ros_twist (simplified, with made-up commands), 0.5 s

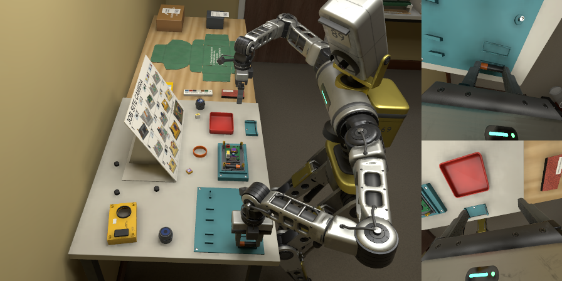R 363 -270 124, 1 0 -100, 1 -100 0, 110. L 346 360 21, 0 0 -100, -100 -1 0, 49. Base. Camera 476 947 942, 0 -75 -67, -100 -3 4

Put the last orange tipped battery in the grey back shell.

right_twist: {linear: {x: 0.000, y: 0.000, z: 0.000}, angular: {x: 0.00, y: 0.00, z: 0.00}}
right_gripper: {position: 0.110}
left_twist: {linear: {x: 0.010, y: -0.090, z: 0.111}, angular: {x: 0.00, y: 0.00, z: 0.00}}
left_gripper: {position: 0.039}
cmd_vel: {linear: {x: 0.000, y: 0.000}, angular: {z: 0.000}}
